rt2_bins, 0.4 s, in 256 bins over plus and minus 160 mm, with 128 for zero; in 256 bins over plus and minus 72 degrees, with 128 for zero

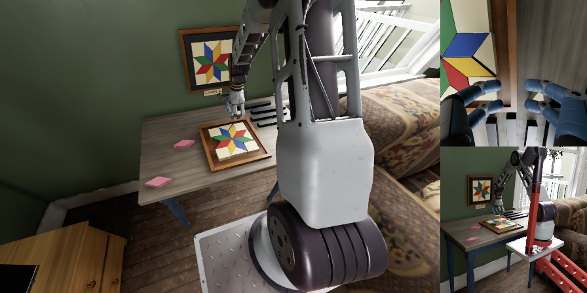R 881 -87 57, 0 0 -100, 100 1 0, 34, tips 18 -26 131, 18 24 130, -18 25 130, -18 -25 130. Camera 305 167 541, 62 -19 -76, -29 -96 0

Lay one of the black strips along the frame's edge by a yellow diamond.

0 178 65 127 128 128 128 186 128 128 128 128 128 128 128 128 128 128 128 128
